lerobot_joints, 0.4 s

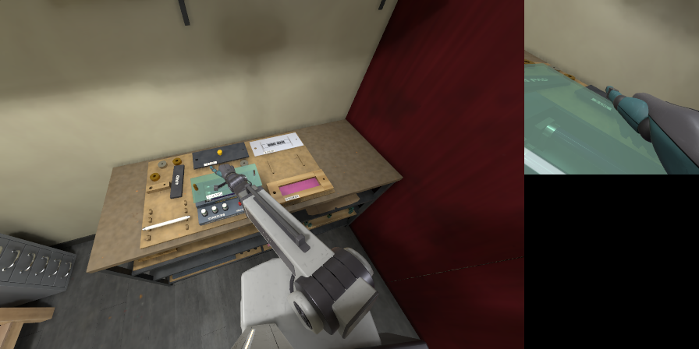R joints -29 71 23 -9 -12 26, 616 334 882, 28 32 -91, 91 21 35, 0, tips 63 96 79, 21 31 62, 6 27 58, -12 25 52, -27 27 49. Torso joints 686. Base. Camera 28 165 1658, 60 -6 -80, -9 -100 0
{"j1.pos": -29.0, "j2.pos": 70.8, "j3.pos": 22.9, "j4.pos": -9.5, "j5.pos": -11.6, "j6.pos": 26.3, "grip.pos": 0, "thumb_x.pos": 63.4, "thumb_y.pos": 96.2, "thumb_z.pos": 79.4, "index_x.pos": 21.4, "index_y.pos": 30.7, "index_z.pos": 62.5, "middle_x.pos": 5.6, "middle_y.pos": 27.5, "middle_z.pos": 57.9, "ring_x.pos": -11.5, "ring_y.pos": 24.9, "ring_z.pos": 51.6, "little_x.pos": -26.5, "little_y.pos": 26.7, "little_z.pos": 48.5, "t1.pos": 686.4, "forward.pos": 0.0, "left.pos": 0.0, "turn_left.pos": 0.0}

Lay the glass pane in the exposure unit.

{"j1.pos": -29.0, "j2.pos": 70.8, "j3.pos": 23.3, "j4.pos": -9.5, "j5.pos": -11.8, "j6.pos": 26.4, "grip.pos": 0, "thumb_x.pos": 64.0, "thumb_y.pos": 95.6, "thumb_z.pos": 79.9, "index_x.pos": 21.5, "index_y.pos": 52.9, "index_z.pos": 94.0, "middle_x.pos": 4.9, "middle_y.pos": 52.1, "middle_z.pos": 96.7, "ring_x.pos": -11.2, "ring_y.pos": 48.2, "ring_z.pos": 92.7, "little_x.pos": -28.5, "little_y.pos": 46.0, "little_z.pos": 82.1, "t1.pos": 686.6, "forward.pos": 0.1, "left.pos": 0.0, "turn_left.pos": 0.0}
